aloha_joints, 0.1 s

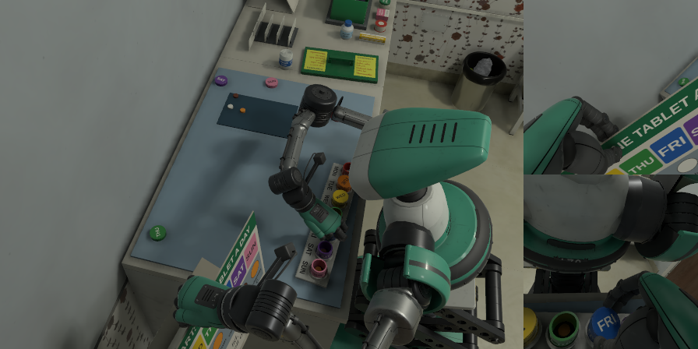R joints 119 12 -80 102 140 -93 -49, 301 53 72, -16 -28 -95, -88 48 1, 37, tips 15 19 124, 23 71 125, 6 72 125, -10 43 56, -22 42 51. L joints 157 68 -73 71 93 -106 -4, 496 461 364, 13 -3 -99, -97 20 -14, 0, tips 15 -39 124, 24 -53 125, 7 -53 125, -10 -43 56, -22 -42 51. Torso joints 70. Base. Camera 335 755 1172, 13 -59 -79, -97 -25 2
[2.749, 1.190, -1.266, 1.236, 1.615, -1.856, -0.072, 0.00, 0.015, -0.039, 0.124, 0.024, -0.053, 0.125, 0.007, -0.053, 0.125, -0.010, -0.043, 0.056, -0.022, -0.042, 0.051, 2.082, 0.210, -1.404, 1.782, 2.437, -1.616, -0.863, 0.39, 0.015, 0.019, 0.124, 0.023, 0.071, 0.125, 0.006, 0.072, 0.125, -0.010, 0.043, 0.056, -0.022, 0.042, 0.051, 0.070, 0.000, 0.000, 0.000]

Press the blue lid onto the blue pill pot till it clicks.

[2.750, 1.188, -1.266, 1.234, 1.614, -1.857, -0.072, 0.00, 0.016, -0.050, 0.120, 0.023, -0.048, 0.123, 0.006, -0.046, 0.121, -0.010, -0.042, 0.056, -0.021, -0.042, 0.051, 2.065, 0.266, -1.372, 1.857, 2.392, -1.557, -0.894, 0.24, 0.016, 0.031, 0.122, 0.023, 0.066, 0.124, 0.006, 0.067, 0.123, -0.010, 0.043, 0.055, -0.021, 0.041, 0.052, 0.070, 0.000, 0.000, 0.000]
